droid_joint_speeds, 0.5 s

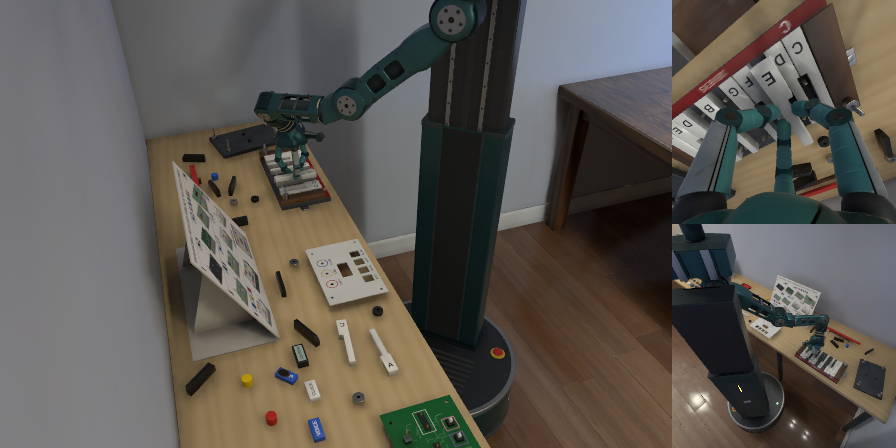R joints 88 41 44 -35 -100 -73, 43 -475 64, 5 5 -100, 95 -30 3, 14, tips 0 -13 150, 16 9 153, -11 7 150. Torso joints 756. Base. Camera 1352 353 954, -72 -38 -58, -45 89 -3

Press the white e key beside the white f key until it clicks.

[0.01, 0.00, -0.04, -0.01, 0.05, -0.01, 1.00, 0.000, 0.000, 0.000, 0.000, 0.000, 0.000, 0.000, 0.000, 0.000, 0.000, 0.000, 0.000, 0.000]
